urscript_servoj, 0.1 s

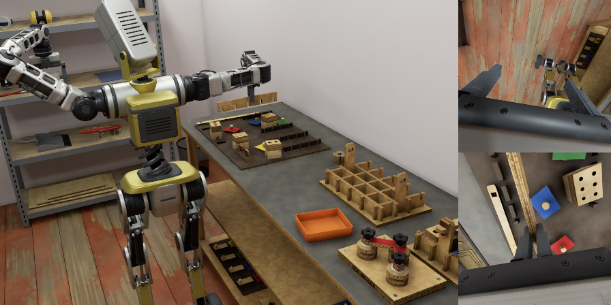R joints 90 83 -89 71 -90 90 78, 384 -595 984, 0 0 -100, -100 0 0, 8. L joints -1 127 27 109 134 -97 32, 320 315 1220, 0 0 -100, 0 -100 0, 110. Torso joints 437. Base. Camera -1684 356 1713, 85 -34 -41, -39 -92 -6
servoj([1.5654, 1.4531, -1.5541, 1.2438, -1.5737, 1.5792, 1.3584]) # right
rq_move(236) # right
servoj([-0.0114, 2.2230, 0.4720, 1.9100, 2.3395, -1.7002, 0.5590]) # left
rq_move(0) # left
set_torso([0.437])
set_base([0.000, 0.000, 0.0000])

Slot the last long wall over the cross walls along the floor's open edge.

servoj([1.5669, 1.4584, -1.5529, 1.2499, -1.5734, 1.5795, 1.3592]) # right
rq_move(255) # right
servoj([-0.0049, 2.2200, 0.4710, 1.9142, 2.3391, -1.7020, 0.5614]) # left
set_base([-0.036, 0.000, 0.0000])
